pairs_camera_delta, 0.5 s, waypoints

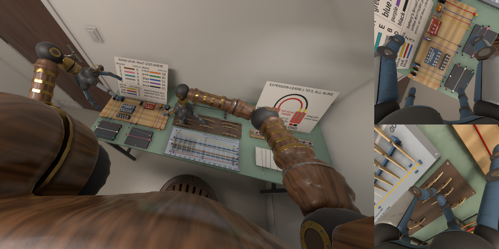R -26 -35 913, 0 50 87, 23 -84 49, 7, tips 0 -13 179, 146 0 157, 0 13 179, -146 0 157. L -487 -201 774, 31 35 88, 79 42 -45, 195, tips 0 110 179, 110 0 179, 0 -110 179, -110 0 179. Base. Camera 1634, 0 -50 -87

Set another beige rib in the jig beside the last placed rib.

R: position x=+0 y=+6 z=+10 rotation rx=+0.1 ry=-0.1 rz=+0.0 grip=+1 thumb thumb_x=+0 thumb_y=+0 thumb_z=+0 index index_x=+0 index_y=+0 index_z=+0 middle middle_x=+0 middle_y=+1 middle_z=+0 ring ring_x=+0 ring_y=+0 ring_z=+1 | L: position x=+0 y=+0 z=+0 | base forward=+0 left=+0 turn_left=+0.0
